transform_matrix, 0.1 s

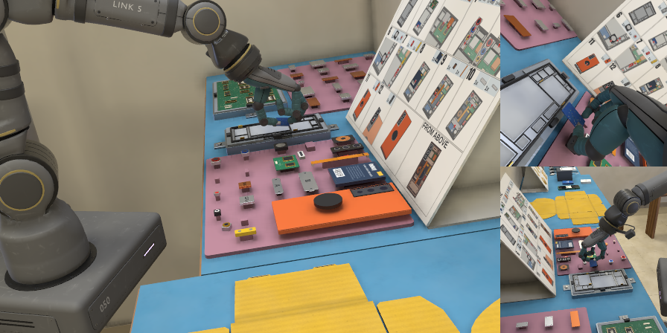R 429 207 44, -1 -1 -100, 94 35 -1, 7, tips 15 25 90, 15 54 92, 5 37 56. Base. Camera 667 -633 352, -32 86 -39, 95 28 -14
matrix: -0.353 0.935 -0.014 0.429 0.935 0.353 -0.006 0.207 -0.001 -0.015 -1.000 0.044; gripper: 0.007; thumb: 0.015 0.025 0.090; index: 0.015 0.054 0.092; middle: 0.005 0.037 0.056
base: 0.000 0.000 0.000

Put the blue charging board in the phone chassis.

matrix: -0.352 0.936 -0.005 0.375 0.936 0.352 -0.002 0.228 0.000 -0.005 -1.000 0.037; gripper: 0.000; thumb: 0.015 0.028 0.089; index: 0.015 0.050 0.090
